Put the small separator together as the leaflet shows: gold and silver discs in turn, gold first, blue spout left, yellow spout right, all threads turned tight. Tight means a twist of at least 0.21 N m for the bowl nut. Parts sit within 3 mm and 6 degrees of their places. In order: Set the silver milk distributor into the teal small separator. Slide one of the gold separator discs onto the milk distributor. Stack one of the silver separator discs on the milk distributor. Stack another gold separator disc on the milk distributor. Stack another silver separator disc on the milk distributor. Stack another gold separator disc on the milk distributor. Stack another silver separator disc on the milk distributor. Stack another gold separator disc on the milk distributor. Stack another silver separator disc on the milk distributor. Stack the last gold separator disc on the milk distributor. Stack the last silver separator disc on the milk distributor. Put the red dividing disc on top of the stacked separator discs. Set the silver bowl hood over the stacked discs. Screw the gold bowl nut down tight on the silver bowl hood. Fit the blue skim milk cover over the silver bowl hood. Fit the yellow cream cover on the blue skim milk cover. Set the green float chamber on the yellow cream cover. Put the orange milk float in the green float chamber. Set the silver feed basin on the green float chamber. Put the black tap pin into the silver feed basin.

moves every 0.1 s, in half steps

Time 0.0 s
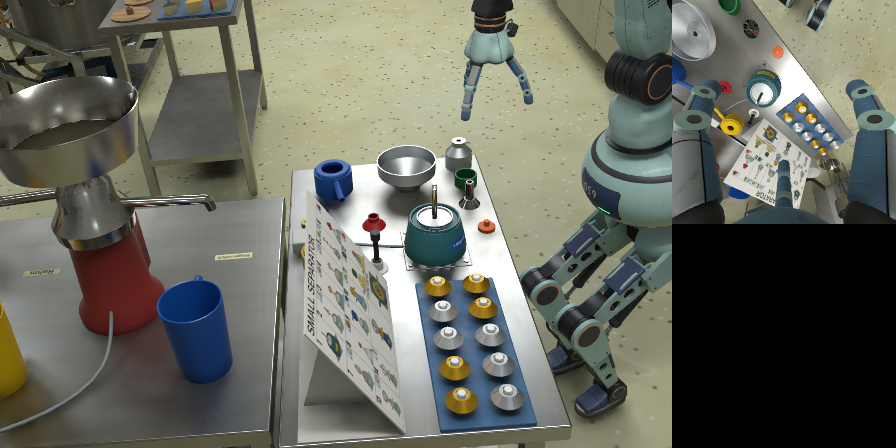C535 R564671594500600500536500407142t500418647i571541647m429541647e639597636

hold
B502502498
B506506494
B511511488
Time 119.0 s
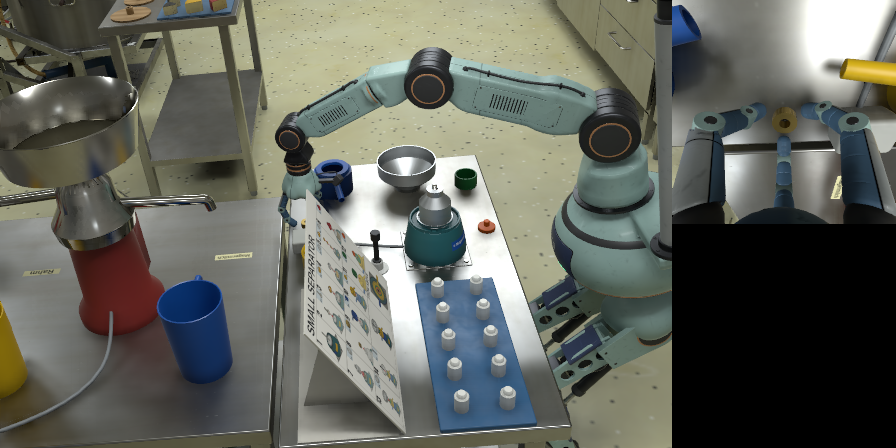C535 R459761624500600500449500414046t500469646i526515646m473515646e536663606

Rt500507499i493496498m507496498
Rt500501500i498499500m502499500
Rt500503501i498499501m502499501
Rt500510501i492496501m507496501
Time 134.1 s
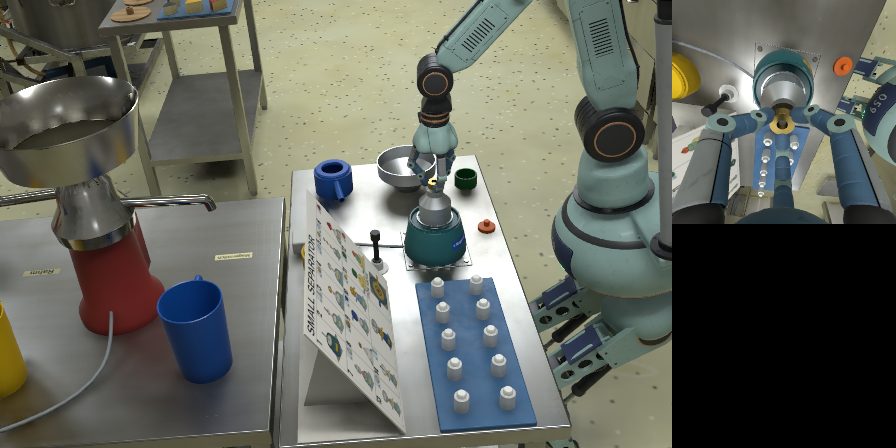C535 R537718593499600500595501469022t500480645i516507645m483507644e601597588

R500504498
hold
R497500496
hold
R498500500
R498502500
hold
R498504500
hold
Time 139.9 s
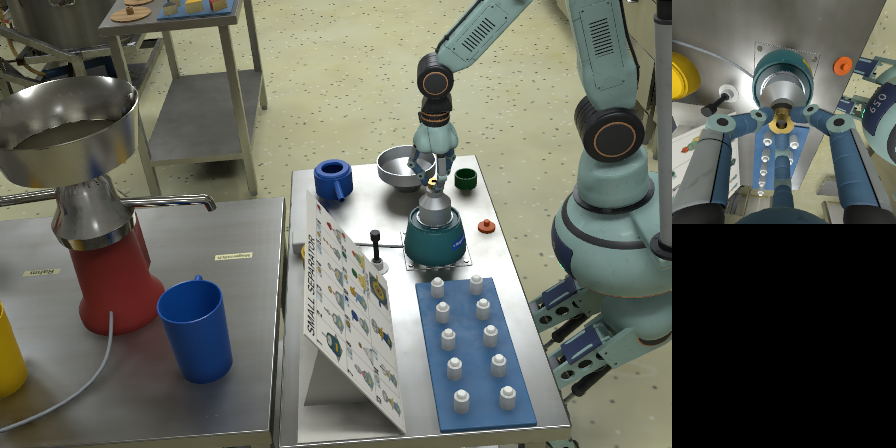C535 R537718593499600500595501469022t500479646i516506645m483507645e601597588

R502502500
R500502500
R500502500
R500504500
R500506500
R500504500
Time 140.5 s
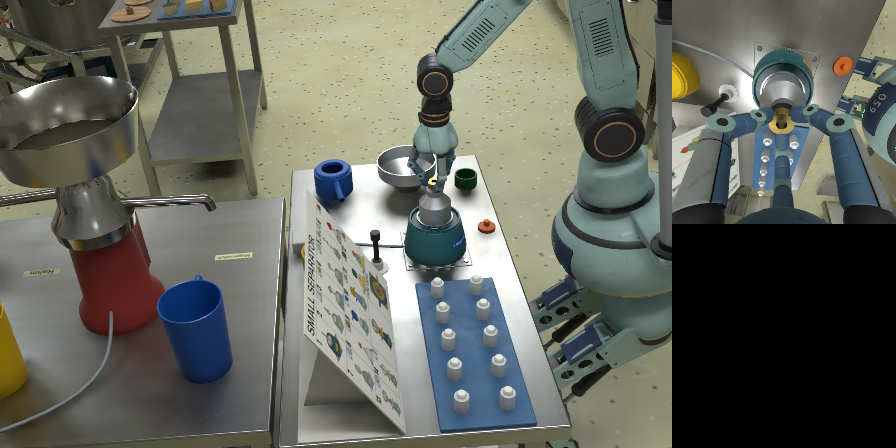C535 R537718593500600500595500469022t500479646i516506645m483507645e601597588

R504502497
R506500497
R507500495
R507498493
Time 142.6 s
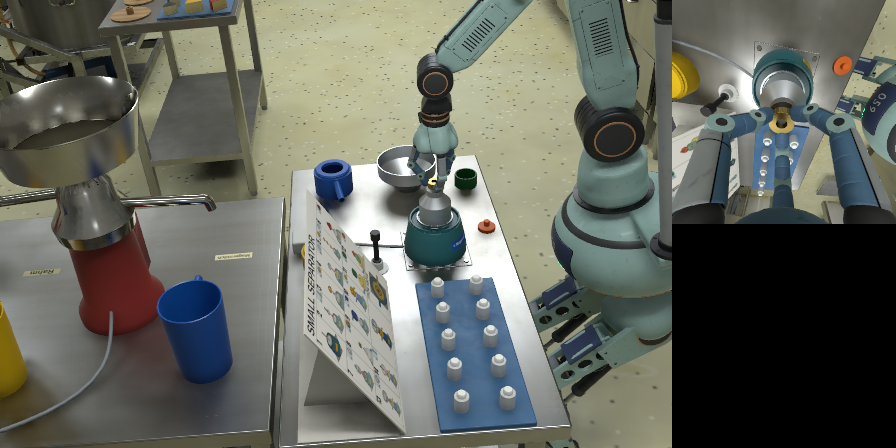C535 R537718592500600500595500469022t500479645i517506645m484506645e601597588

hold
hold
R498502500
R496502501500508500500i483487489m512485490
R496502501500546500500
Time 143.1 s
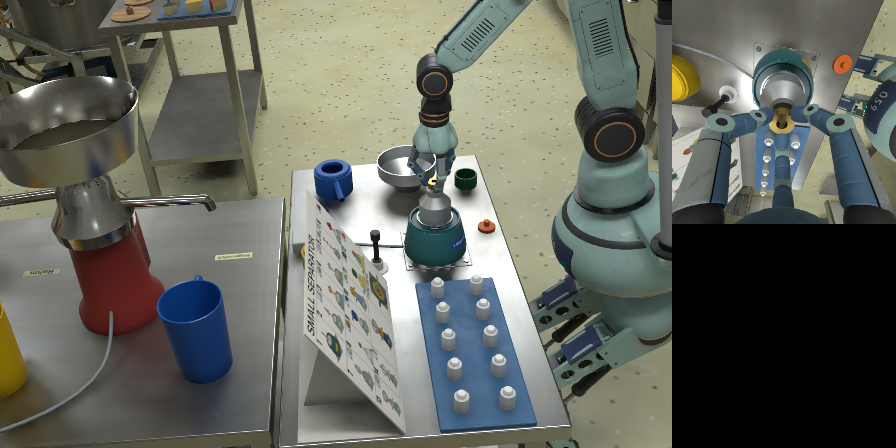C535 R537718593500600500593500463022t500479645i517507645m483507645e601597588

R496502501500586500500
R496502501500606500500
R498502500500612500500
R498502500500614500500
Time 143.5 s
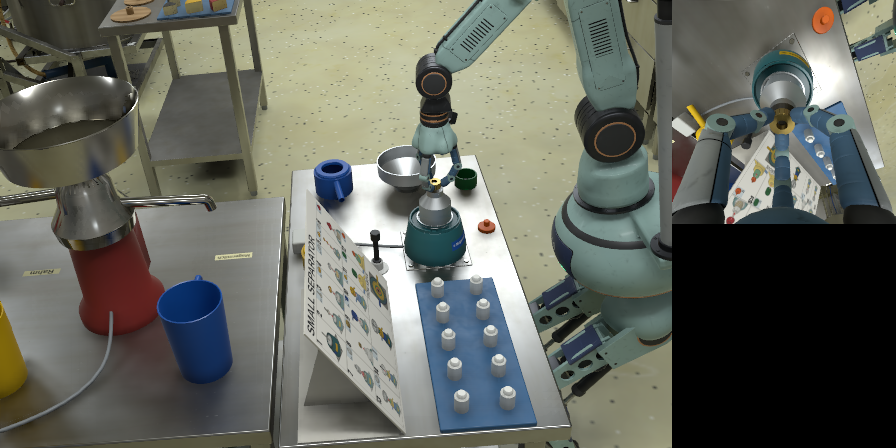C535 R536718592500600500540500408022t500480645i516507645m482507645e600597588

R498502502500614500500
R498502502500612500500
R498502502500612500500
R500502502500614500500m515485490
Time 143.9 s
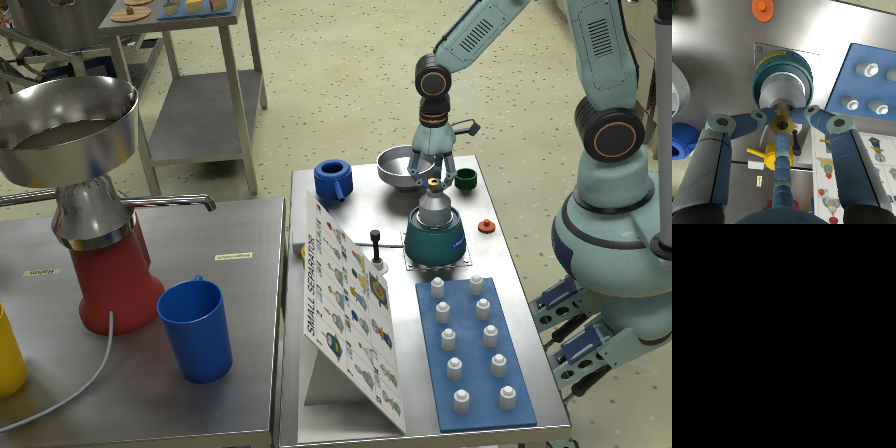C535 R536718592500600500459500409022t500480645i516508645m482507645e600597588

R500502502500612500500
R500502502500612500500
R502502502500612500500
R502502502500612500500
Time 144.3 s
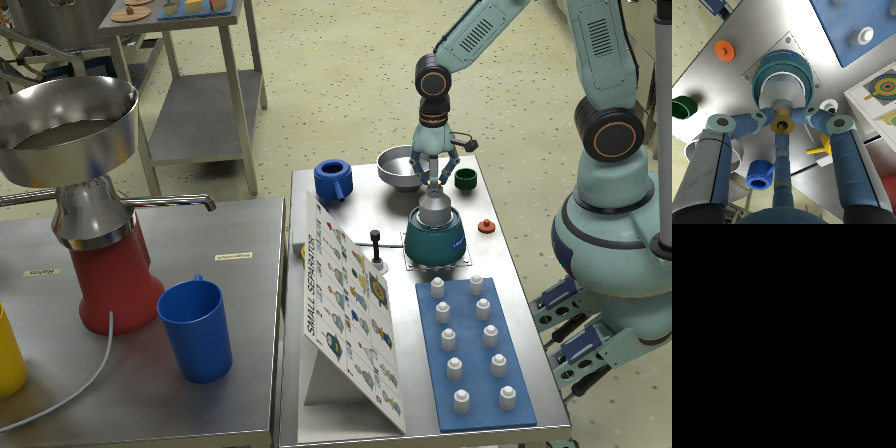C535 R536718592500600500405499469022t500480645i516508645m482508645e600597588

R502502502500614500500
R504502501500612498500
R504502501500612498500
R504502499500612500500t501523488i485483489
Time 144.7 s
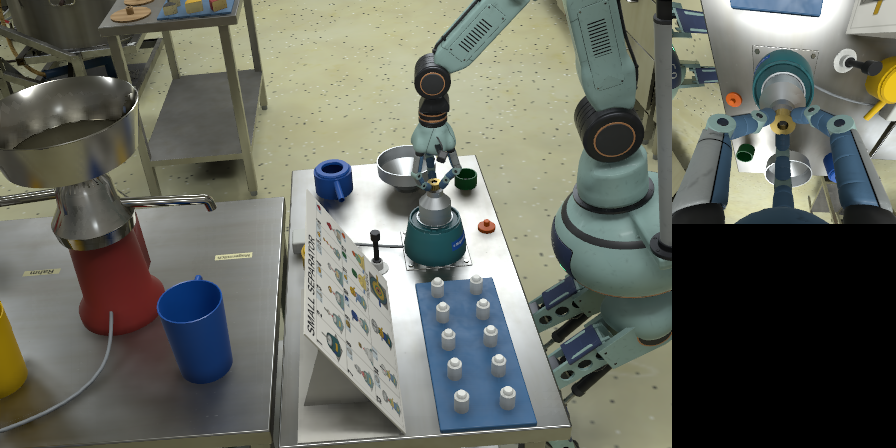C535 R536718593500600500413500549022t500481645i516508645m483508645e600597588

R504502499500612500500
R504502499500614500500t500521489
R504502499500612500500
R504502497500612500500
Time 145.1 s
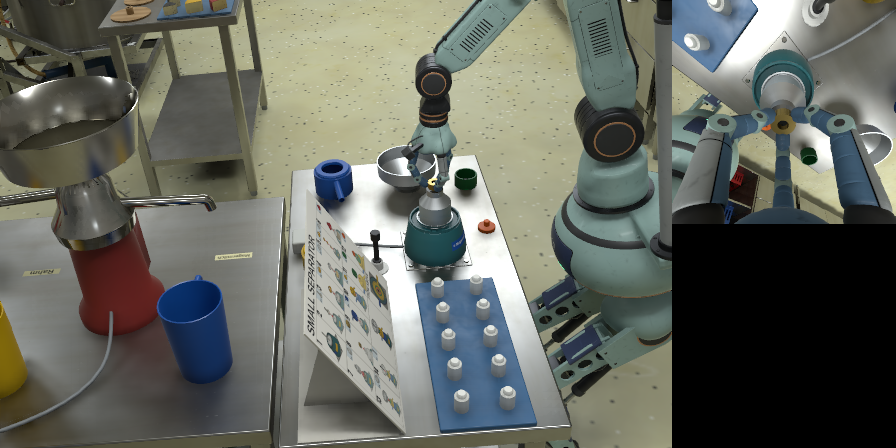C535 R536718593500600500478500597022t500481645i516508645m483508645e600597588

R502502498500612500500
R502502498500612500500t500522488
R502502498498612500500t500521488i484484488
R502502498498612500500
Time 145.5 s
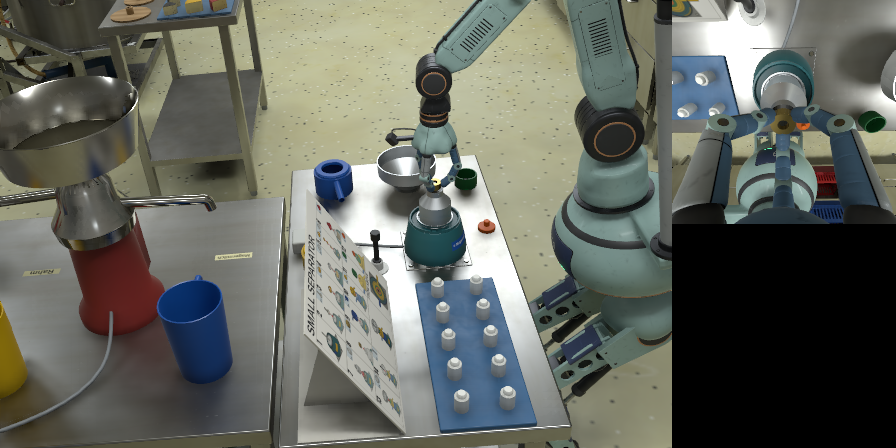C535 R536719593500600500556500583022t500481645i517508645m483508645e600597588

R502502498500612500500
R500502498500612500500
R500502498500606500500
R500502498500568500500
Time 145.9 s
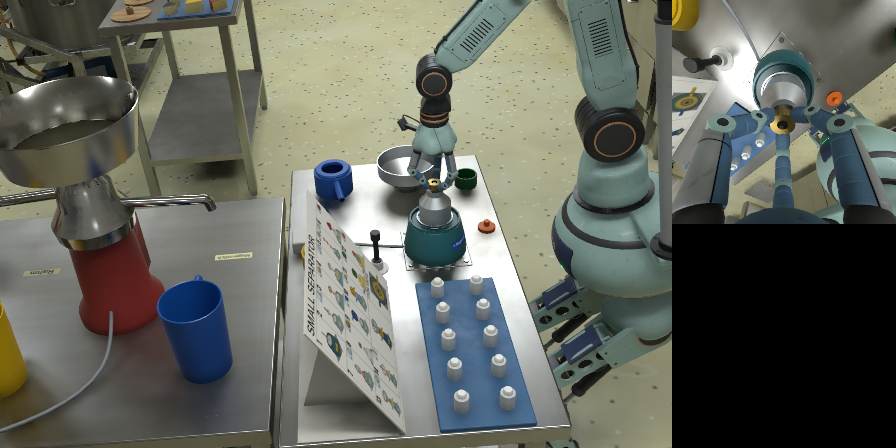C535 R536719593500600500598500519022t500480645i517508645m483508645e600597588

hold
hold
hold
R498502498500492500500t500511495i491492495m508492495
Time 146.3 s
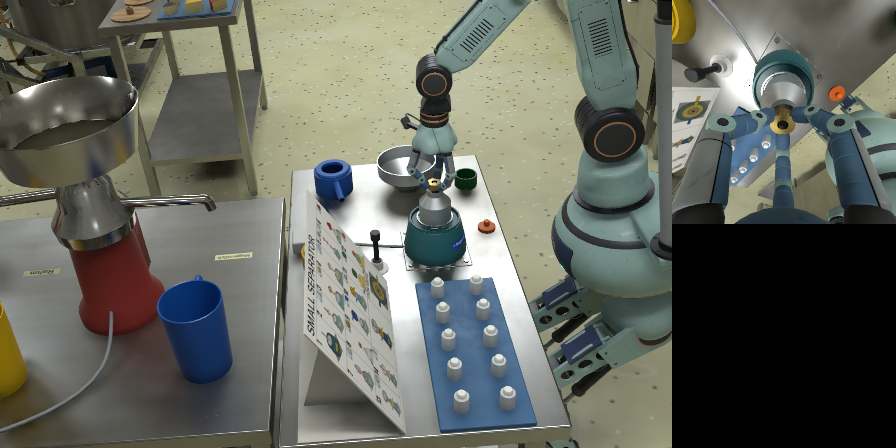C535 R536719593500600500599500516022t500480645i517508645m483508645e600597588

R498502498500478500500t500501500i499500500m501500500
R500502498500444500500t500498500i502501500m498501500
R500502498500408500500t500496500i504501500m496502500
R500502498500390500500m497501500
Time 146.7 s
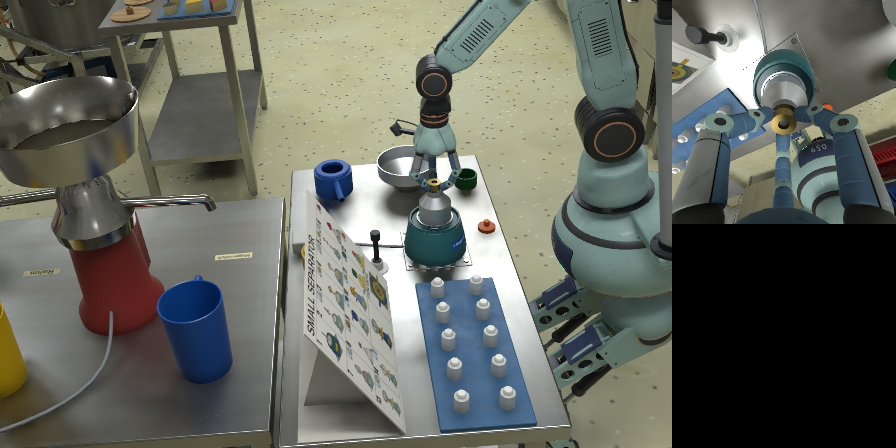C535 R536719593500600500579500561028t500477645i520510646m481509645e600597588

R500500500500390500500
R500500500500392500500t500501500
R500500500500390500500t500501500
R500500500500390500500
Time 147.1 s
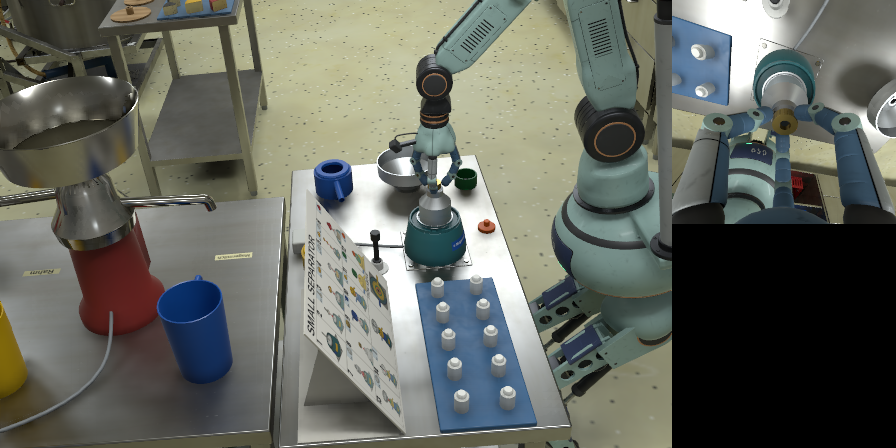C535 R536719593500600500509500600030t500477645i521510646m480510645e600597588

R500500500500390498500i501501500m499501500
R500500500500390498500t500498501i502502501m498502501
R498500500500390500500t500497501m498503501
R498500500500390500500i501502501
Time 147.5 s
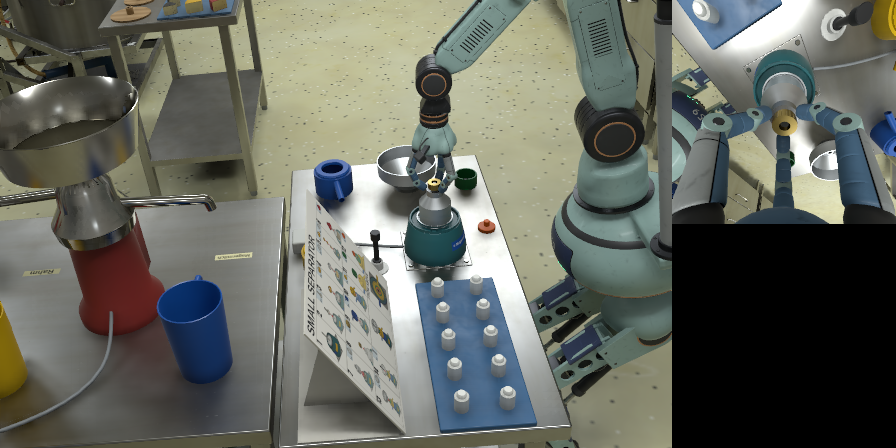C535 R536719593500600500433500575034t500475646i522512646m478512646e600597588

R500500500500392500500i501502500
R500500500500390500500t500499500m499501500
R500498500500390500500t500499500
R500498500500392498500
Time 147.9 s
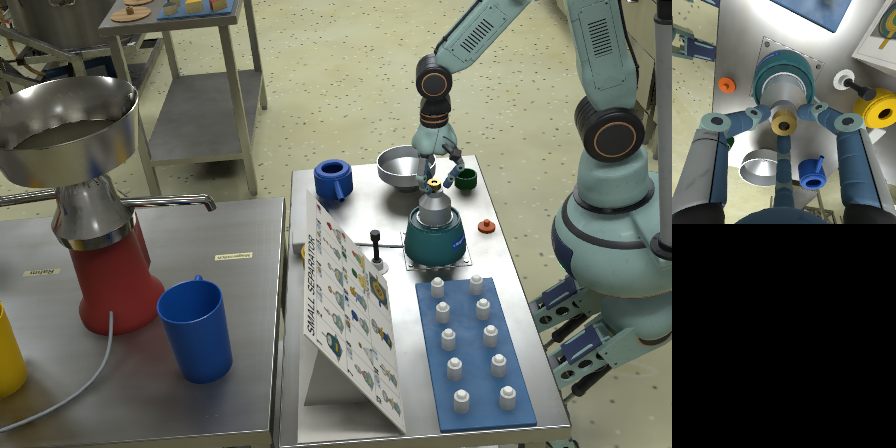C535 R536719593500600500400500502037t500474646i523513646m477513646e600597588

R500500500500392498500
R500500500500390500500
R500500500500390500500
R500500500500390500500
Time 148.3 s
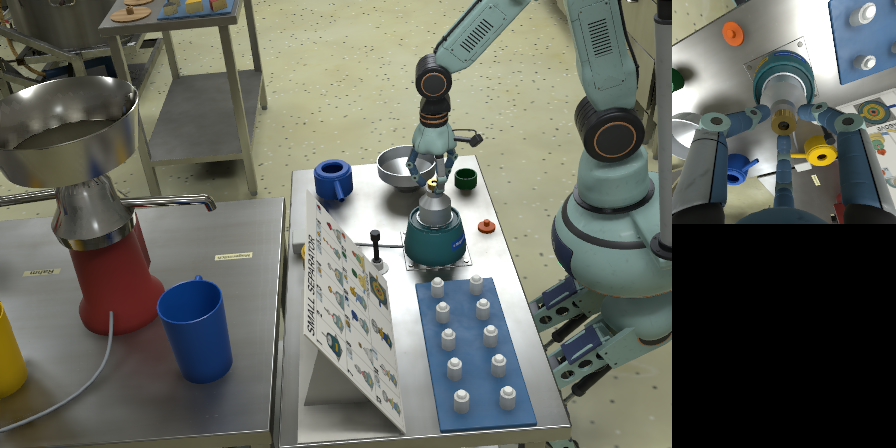C535 R536719593500600500430500428037t500474646i523513646m477513646e600597588

R500500500500392500500
R500500500500390500500
R500500500500390500500
R500500500500392500500
